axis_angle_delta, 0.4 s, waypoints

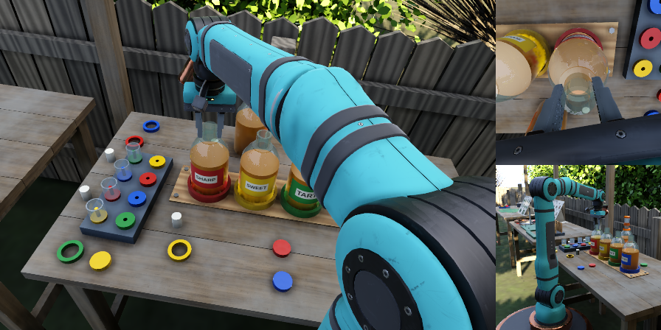R 590 104 203, 0 0 -100, 11 99 0, 35. Camera -23 169 691, 70 -19 -69, -18 -98 9

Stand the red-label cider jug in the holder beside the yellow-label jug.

position: 0.0 0.0 0.0; rotation: -0.85 0.52 0.08 0.2; gripper: 4.8
